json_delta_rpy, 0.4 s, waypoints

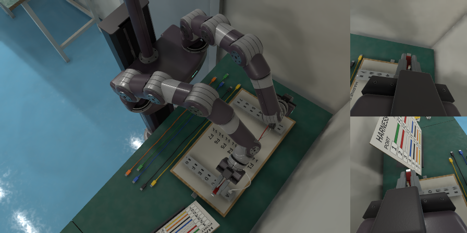R 534 -253 229, -1 -80 -60, -100 1 0, 15. L 531 257 230, -1 80 -60, 100 1 0, 15. Base. Camera 613 -428 1305, -35 26 -90, 75 66 -10

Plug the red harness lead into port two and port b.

{"right": {"position": {"x": -0.2, "y": 8.8, "z": -29.8}, "rotation": {"roll": 7.3, "pitch": -23.8, "yaw": -20.9}, "grip": 0.00}, "left": {"position": {"x": 0.6, "y": -9.3, "z": -30.5}, "rotation": {"roll": -7.0, "pitch": -24.2, "yaw": 21.0}, "grip": 0.00}, "base": {"forward": 0.4, "left": 0.0, "turn_left": 0.0}}
